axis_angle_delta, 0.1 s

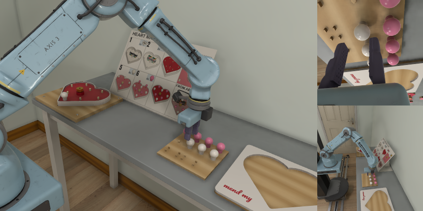R 543 -285 867, -1 -1 -100, 100 -3 -1, 34. Base. Camera -73 -570 1303, 73 50 -47, 60 -80 6

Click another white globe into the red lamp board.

position: 0.0 0.1 -1.3
